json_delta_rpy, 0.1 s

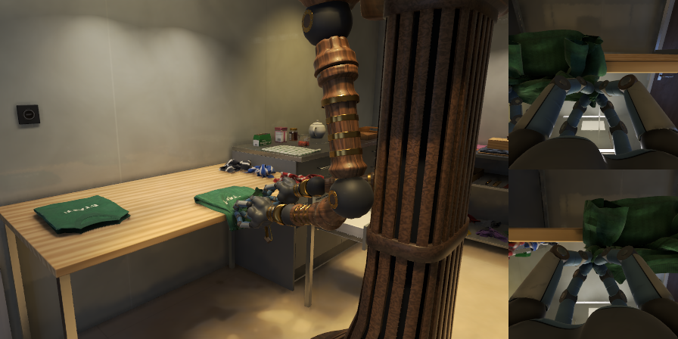R 584 -101 837, 94 0 -34, 24 71 66, 5, tips 0 -14 174, 12 2 170, 2 10 172, -10 -3 172. L 559 103 825, 99 -1 -17, -12 71 -70, 9, tips 0 16 174, 13 2 172, 1 -13 172, -13 2 172. Base. Camera -463 1078 1319, 68 -70 -22, -72 -69 0

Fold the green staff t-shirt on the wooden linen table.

{"right": {"position": {"x": -1.9, "y": 0.4, "z": -0.6}, "rotation": {"roll": -0.3, "pitch": -1.5, "yaw": 0.0}, "grip": 0.00, "thumb": {"thumb_x": 0.0, "thumb_y": -3.7, "thumb_z": 3.0}, "index": {"index_x": 4.9, "index_y": -0.9, "index_z": 5.1}, "middle": {"middle_x": 0.8, "middle_y": 4.8, "middle_z": 4.3}, "ring": {"ring_x": -4.6, "ring_y": -0.7, "ring_z": 5.2}}, "left": {"position": {"x": 0.0, "y": 0.1, "z": -0.7}, "rotation": {"roll": 0.3, "pitch": -1.1, "yaw": 0.0}, "grip": 0.00, "thumb": {"thumb_x": 0.0, "thumb_y": 0.4, "thumb_z": 1.2}, "index": {"index_x": 1.6, "index_y": 0.0, "index_z": 2.4}, "middle": {"middle_x": 0.0, "middle_y": -2.7, "middle_z": 2.1}, "ring": {"ring_x": -1.5, "ring_y": -0.6, "ring_z": 2.9}}}
